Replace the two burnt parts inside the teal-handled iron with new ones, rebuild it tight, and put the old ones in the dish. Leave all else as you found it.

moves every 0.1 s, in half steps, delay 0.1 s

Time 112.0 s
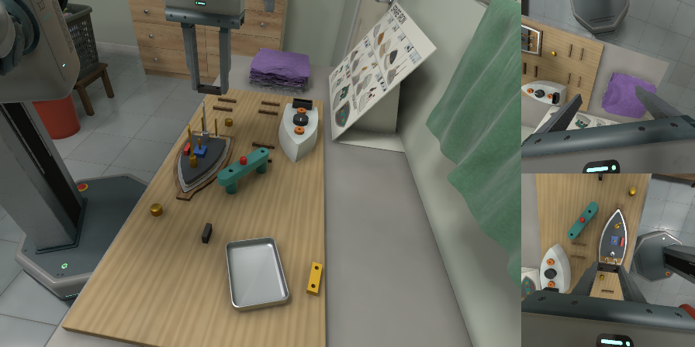C542 R476568385500600501401500516049e430492311 L499549478500600500472500596128e430497526

R572536373
R571550376
R568562378
R566570379
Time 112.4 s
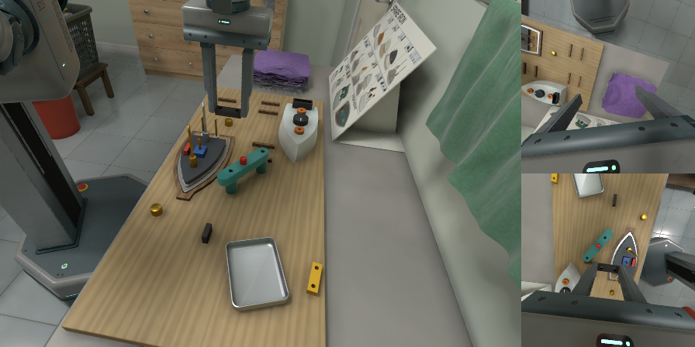C542 R488573365499600501401499516049e428503302 L499549478500600500472500596128e430497526

R566576382
R565582384
R563588388496502498500
R558592396
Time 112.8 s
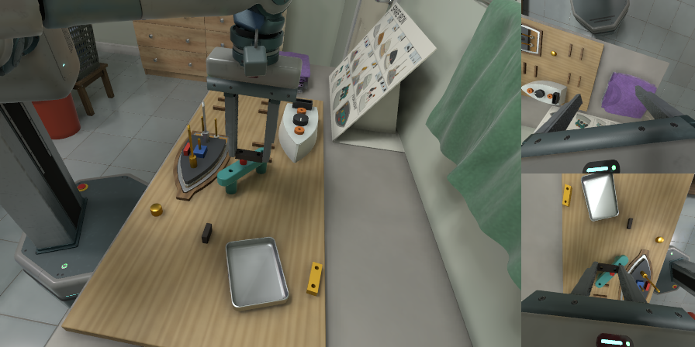C542 R499586344499600501401499516049e428512298 L499549478500600500472500596128e430496526

R545590418e516550492
R532584442e516544495
R518568468e513532499
R508550486e510518501
